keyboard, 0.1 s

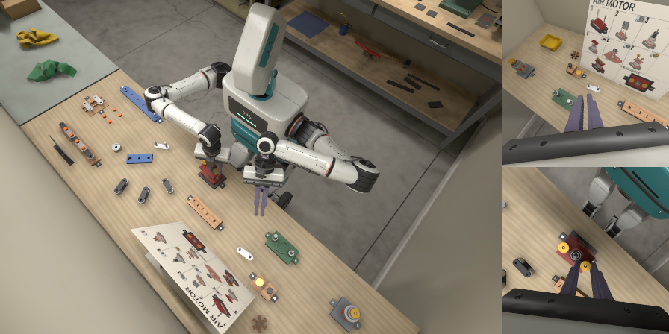R -115 1045 550, 0 100 0, 98 0 -18, 25. L 60 928 330, -6 82 -57, -100 0 10, 9. Base. Camera 1151, 3 88 48, 100 -3 0

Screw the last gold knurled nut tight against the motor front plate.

R> e6 x5
